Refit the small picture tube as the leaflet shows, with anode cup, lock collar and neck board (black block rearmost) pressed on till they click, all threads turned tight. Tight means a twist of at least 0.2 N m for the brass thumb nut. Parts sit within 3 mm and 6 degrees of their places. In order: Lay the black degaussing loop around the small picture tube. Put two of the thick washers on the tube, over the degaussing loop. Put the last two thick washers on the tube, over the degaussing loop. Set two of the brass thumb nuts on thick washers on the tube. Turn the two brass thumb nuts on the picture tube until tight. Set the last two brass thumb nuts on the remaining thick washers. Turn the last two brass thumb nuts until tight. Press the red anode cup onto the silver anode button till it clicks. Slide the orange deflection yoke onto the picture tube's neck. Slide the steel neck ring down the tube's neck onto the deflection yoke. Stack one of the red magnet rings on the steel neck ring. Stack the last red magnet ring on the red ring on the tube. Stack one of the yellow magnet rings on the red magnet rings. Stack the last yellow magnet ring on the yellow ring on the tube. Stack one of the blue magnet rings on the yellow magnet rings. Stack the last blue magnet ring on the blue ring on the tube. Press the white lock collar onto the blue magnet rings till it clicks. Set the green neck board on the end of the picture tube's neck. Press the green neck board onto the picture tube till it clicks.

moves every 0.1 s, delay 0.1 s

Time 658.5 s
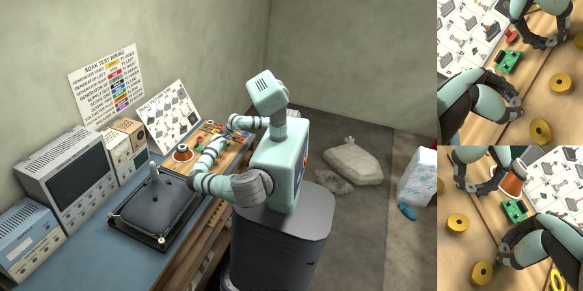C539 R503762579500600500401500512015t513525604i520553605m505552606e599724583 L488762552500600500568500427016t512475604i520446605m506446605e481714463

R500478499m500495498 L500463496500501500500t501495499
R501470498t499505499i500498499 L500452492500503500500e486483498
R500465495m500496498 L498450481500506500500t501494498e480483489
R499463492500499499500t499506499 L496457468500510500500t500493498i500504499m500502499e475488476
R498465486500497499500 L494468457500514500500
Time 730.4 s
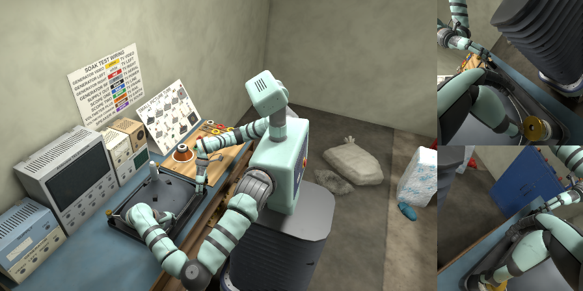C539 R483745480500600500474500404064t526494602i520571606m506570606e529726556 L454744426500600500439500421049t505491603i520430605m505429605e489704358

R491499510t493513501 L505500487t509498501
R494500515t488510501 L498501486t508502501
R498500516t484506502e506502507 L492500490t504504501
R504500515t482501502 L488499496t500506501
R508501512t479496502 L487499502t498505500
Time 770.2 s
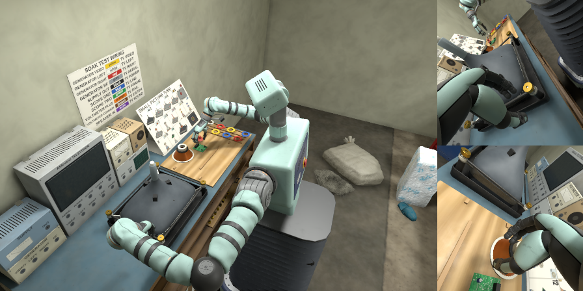C539 R478736567500600499428499431036t512515604i520563605m505564605e563713591 L439727403500600500482500402036t513485604i520437606m506436605e497682348

R495501553501492500500 L496494491500493500500
R496506551501493500500 L496494491500494500500
R497517546502494500500 L497495492500495500500
R498525535502495500500 L498496494500496500500
R499528519 L499496496499497500500
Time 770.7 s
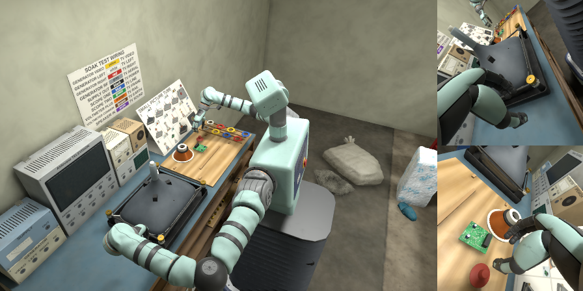C539 R476740592500600499437499422036t513515604i520563605m505564605e556709591 L436725398500600500493501400036t513485604i520437606m506436605e499681347

R500523506502499500500 L500497497499498500500
R501512500
L502498499
hold
hold
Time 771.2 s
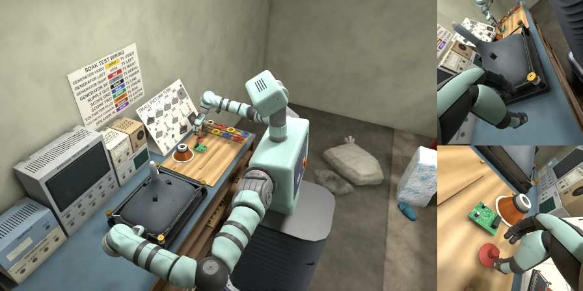C539 R475750597500600500439500420036t513515604i520563605m505564605e554711589 L436724397500600500496500400036t513485604i520437606m506436605e499680347

hold
hold
R500499500
hold
hold
R501506499t500501500i500499500m500498500
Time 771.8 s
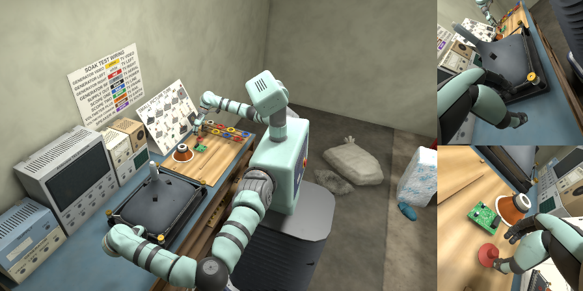C539 R475750597500600500439500420036t513515604i520563605m505564605e553711588 L435724397500600500496500400036t513485604i520437606m506436605e499680347

R502514499t500503500m500498499
R502516499t501512498i500494499m500494498
R501514500t500503500i500499500m500498500
R501508500t501512498i499494500m500494499
Rt500495501i500502501m500502501
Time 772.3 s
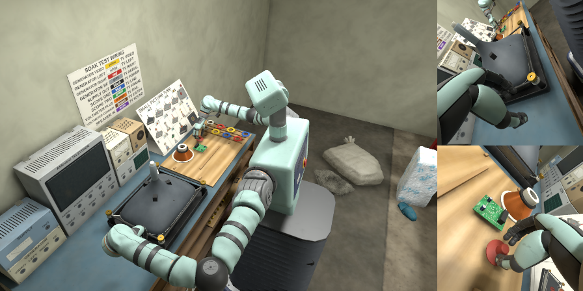C539 R475757597500600500439500420025t513522604i520560605m505559605e553714587 L435724397500600500496500400036t513485604i520437606m506436605e499680347

hold
hold
Rt500502500i500497500m500497500
R501499500t500505500i500494500m500495500
hold
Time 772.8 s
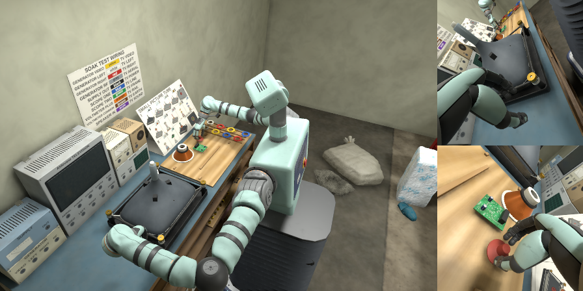C539 R475757597500600500439500420028t513519604i520560606m505560605e553714587 L436724397500600500496500400036t513485604i520437606m506436605e499680347

Rt500504500i500494500m500495500
Rt500504500i500494500m500495500
Ri500494500m500495500
Rt499504500i500494500m500495500
Rt499504500i500494500m500495500
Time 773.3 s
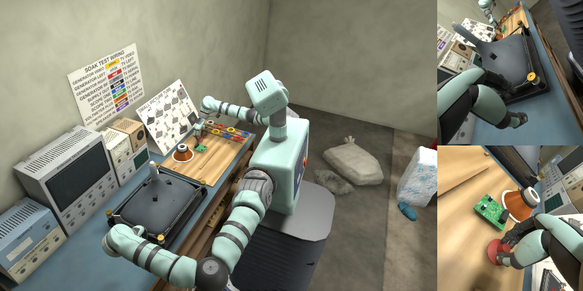C539 R475757597500600500439500420013t513525605i520551606m505551605e553714587 L436724397500600500496500400036t513485604i520437606m506436605e499680347

Rt500499500i500499499m500495500
Rt500503499i500497499m500499499
Rt501510497i499495498m500497498
Rt502515496i499494498m500497498
R501496500t501513496i499494498
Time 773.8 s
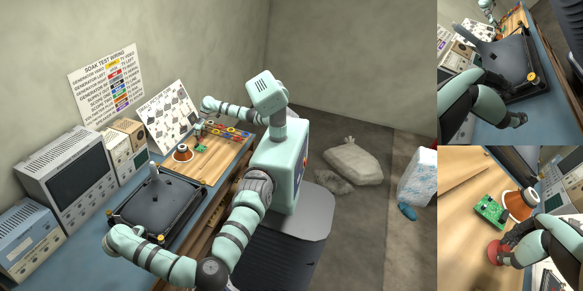C539 R475757597500600500439500420010t512526604i520548606m505549605e553714587 L435725397500600500496500400036t513485604i520437606m506436605e499680347

R501485500i499493498m499495498
R501472499
R502460495500499500500
R502453489501498501500t502511497
R501457477502497503500t502513496i498492497m500494497
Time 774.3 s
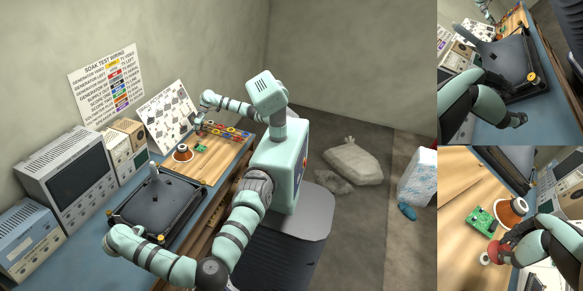C539 R475741595499600502440501420008t512528604i521548606m505549605e555708590 L436724397500600500496500400036t513485604i520437606m506436605e499680347

R501466464504496505500t502514496m500493497
R501478455505495506500t502515495i497491497e507507499
R501488449505494507500
R501494447505494507500
R501496446506494507500
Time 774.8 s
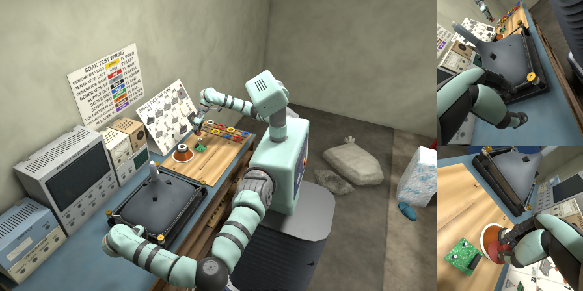C539 R475731571487598512448503415007t512529604i520548606m505548605e558711590 L436725397500600500496500400036t513485604i520437606m506436605e499680347

R501496446506494508500
R501496447505494508500e490514488
R502496446505494507500e485514486
R502496447506494507500
R501497447506493507500
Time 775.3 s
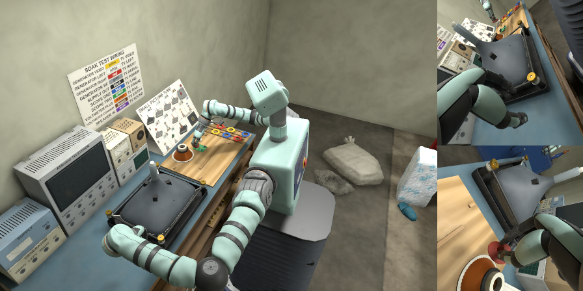C539 R475729542472594522457508410006t513529604i519547606m505548605e552717585 L436725397500600500496500400036t513485604i520437606m506436605e499680347

R501496447505493508500
R502496448505494508500e475510478
R502496448506494507500e472509475
R501497448506494507500e470506473
R501497448506494507500e471504470
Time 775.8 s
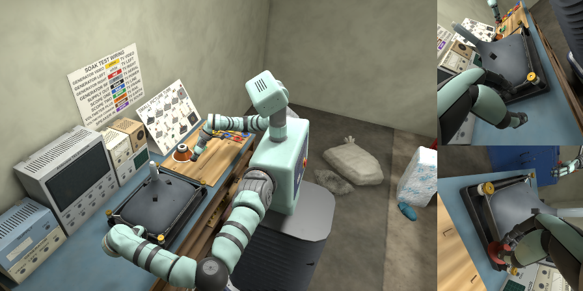C539 R474728513457586528466514407006t513529604i519547606m505548605e537721573 L435725397500600500496500400036t513485604i520437606m506436605e499680347

R502496448506494507500e471503467
R502496448506494508500e472501465
R502496448506493508500e473500462
R501496448506493507500e475499460
R498498448505495506500e473489463
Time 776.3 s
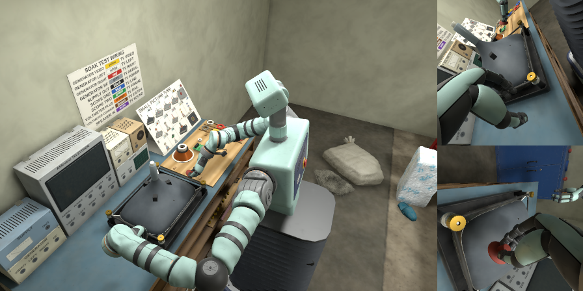C539 R473727484442575533475521406006t513529604i519547606m505548605e522721553 L435725397500600500496500400036t513485604i520437606m506436605e499680347

R495499449504496506500e473481465
R491502451503496504500
R487503454501497502500
R487503463500498501500
R490503474
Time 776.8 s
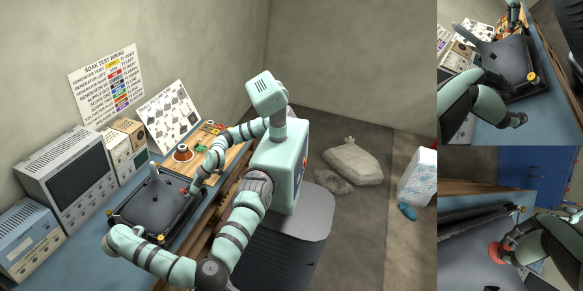C539 R468728459436569534478525406006t513529604i519547606m505548605e512714536 L435725397500600500496500400036t513485604i520437606m506436605e499680347

R495501488
R499499498
hold
hold
hold
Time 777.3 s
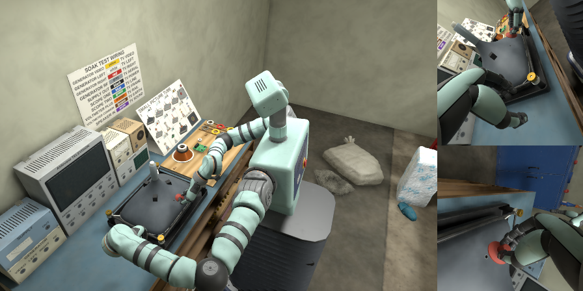C539 R466729454436569533478525406006t513529604i519547606m505548605e511713529 L435724397500600500496500400036t513485604i520437606m506436605e499680347

R501499500500500501500
R498501501
R494505504500500500500
R492508506
R492509506
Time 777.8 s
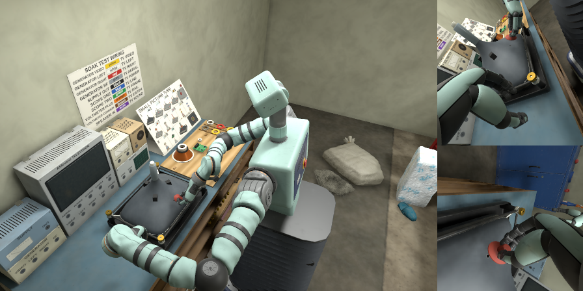C539 R463731455436569533478525406006t513529604i519547606m505548605e511714531 L435725397500600500496500400036t513485604i520437606m506436605e499680347

R492508505
R494506503
R496504503
R497504503
R496504503
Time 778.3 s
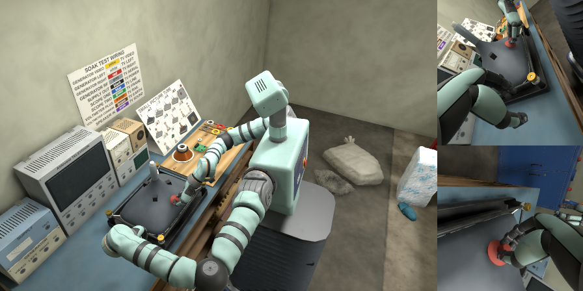C539 R459735457436569533478525406008t513528604i520548606m505548605e512714532 L436725397500600500496500400036t513485604i520437606m506436605e499680347

R496504504
R495505504
R493508505
R492508506t501516494i499491496m500495498
hold
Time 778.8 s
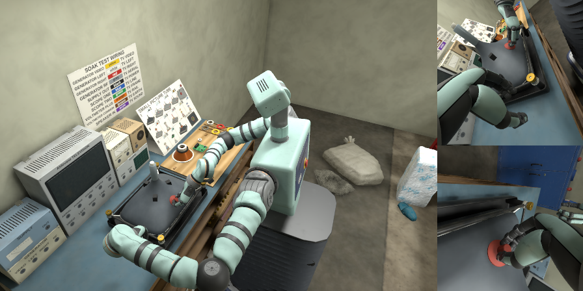C539 R458737458435569532479524405009t512526605i520547605m505548604e512714533 L436724396500600500496500400036t513485604i520437606m506436605e499680347

R495505505
R498502503
R501499501
R503496500
R504495499
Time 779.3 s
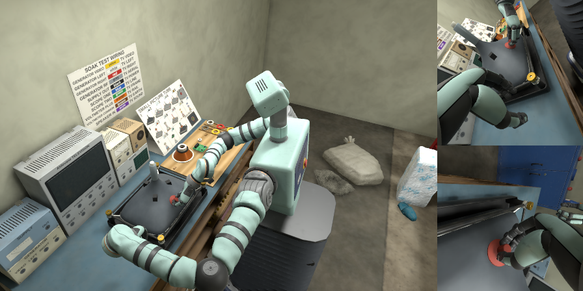C539 R458736458436569533478525406008t513526604i521547605m505548605e512714533 L435725397500600500496500400036t513485604i520437606m506436605e499680347

R504495499500500500500m500494497
hold
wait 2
Rt500508498i498495499m500497499
Rt500500499i500499500m500499500
Rt500499500i500501500m500501500
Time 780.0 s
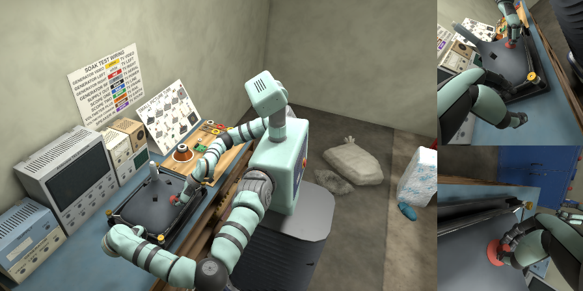C539 R458736458436569533478525406009t513526604i521548606m505548605e512714533 L435725397500600500496500400036t513485604i520437606m506436605e499680347

Rt500498500i500501500m500502500
Rt500498500i500502499m500503499
Rt500498500i500503500m500503500
Rt500492500i500511499m500509500
Rt500490500i499514500m500512500
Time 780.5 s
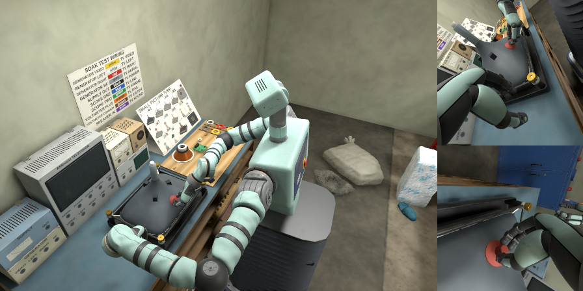C539 R459735457436569533478525406015t513523604i521551605m505552605e512714532 L436724397500600500496500400036t513485604i520437606m506436605e499680347

Rt500493500i499511500
Rm500506500
hold
hold
R506494500500500499500
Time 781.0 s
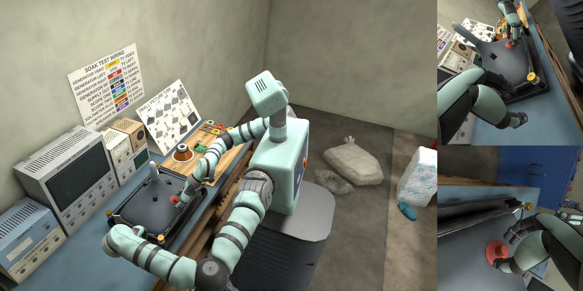C539 R459735457436569533478525406035t513515604i520563605m505563605e512714532 L435725397500600500496500400036t513485604i520437606m506436605e499680347

R515485498499501498500
R519481504496503496500
R518485518493506492500
R515490530491508489500e502494530
R512493534490508488500e499482540
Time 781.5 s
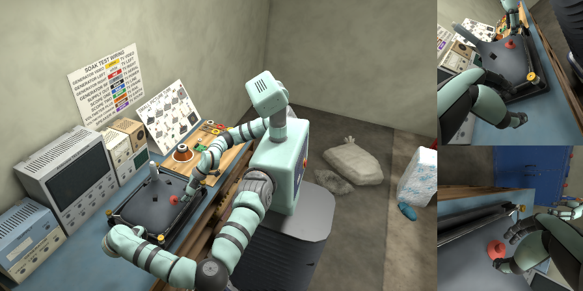C539 R467729464447579530474519405035t513515604i520563605m505563605e513714539 L436725397500600500496500400036t513485604i520437606m506436605e499680347

R511494534490508487500e502483540
R511495534490509487500e508493535
R511494534490509487500
R511494534490508487500
R511495535490508487500
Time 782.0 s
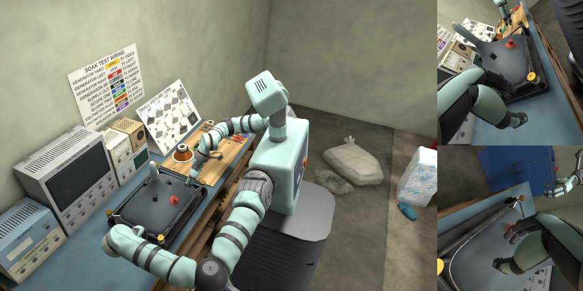C539 R474727481471593520462508408035t513515604i520563605m505563605e518710558 L435725397500600500496500400036t513485604i520437606m506436605e499680347

R511495535489509487500
R511495535490509487500
R511496534490508487500e523502526
R509496530491507489500e521503521
R508496524493506491500
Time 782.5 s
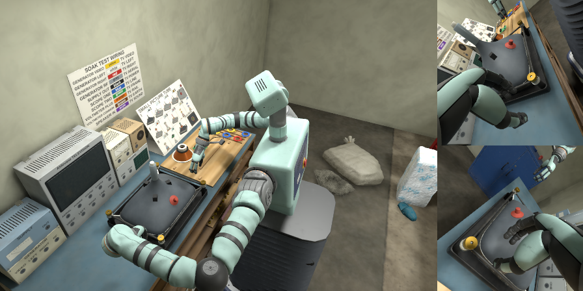C539 R480725499495600504450500413035t513515604i520563605m505563605e530710574 L435725397500600500496500400036t513485604i520437606m506436605e499680347

R506497516496504494500
hold
hold
hold
B500500505
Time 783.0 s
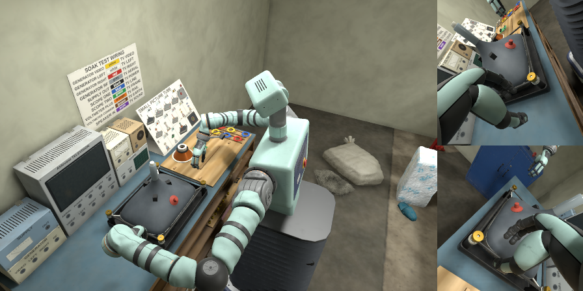C539 R481725502500600500447500415035t513515604i520563605m505563605e532710577 L435725397500600500496500400036t513485604i520437606m506436605e499680347

B500499518
B501499535
B501498549
B501498557
B501498559
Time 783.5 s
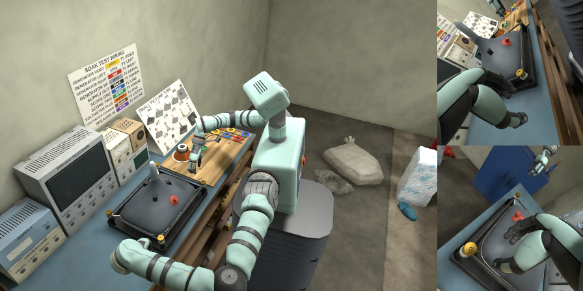C539 R477725490500600500459500409035t513515604i520563605m505563605e516710571 L446725379500600500510500401036t513485604i520437606m506436605e516680339

B501498553
B500498540
B500499523
hold
hold
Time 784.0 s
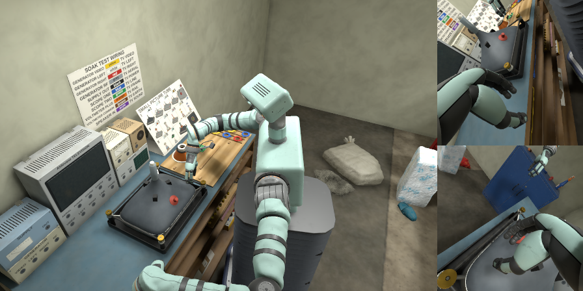C539 R474725479500600500471500404035t513515604i520563605m505563605e504710564 L458724365500600500522500403036t513485604i520437606m506436605e532680334

hold
hold
hold
R500499510498504499500t500497500i500503500m500503500
R498500521496508497500t500492500i500509500m500509500
R496500529495511496500t500486500i500514500m500514500
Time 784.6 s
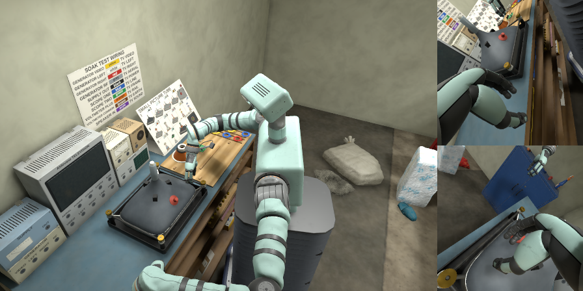C539 R474725482501600498467499406038t513514604i520565605m505565605e507711568 L458725365500600500522500403036t513485604i520437606m506436605e532680334

R494500534494514495500
R494501536493515494500e527506523
R495501537493515494500e528506522
R495501537494515495500e528503521
R495501537494516495500e527501519
